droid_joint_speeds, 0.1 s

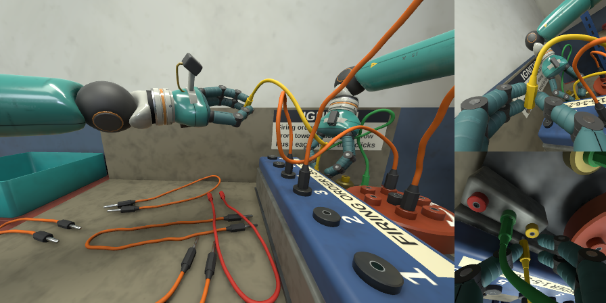R joints 89 59 -78 59 -59 90 -16, 541 -272 944, -23 36 -90, -84 -54 0, 17, tips 0 -18 145, 12 17 147, -12 17 147. L joints 71 50 -62 104 39 2 90, 535 -68 1090, 38 -92 3, -74 -33 -58, 8, tips 0 13 145, 12 -11 146, -12 -13 146. Torso joints 470. Base. Head -4 13. Camera 201 -7 1072, 97 -7 -23, -7 -100 0

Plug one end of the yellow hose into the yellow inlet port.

[0.08, 0.05, 0.03, 0.03, 0.02, 0.10, 0.04, 0.80, 0.000, -0.010, 0.000, 0.000, 0.020, 0.000, 0.000, 0.010, 0.000, 0.00, 0.00, 0.00, 0.01, 0.00, 0.00, 0.00, 1.00, 0.000, 0.000, 0.000, 0.000, 0.000, 0.000, 0.000, 0.000, 0.000, 0.000, 0.000, 0.000, 0.00, 0.00, 0.00]
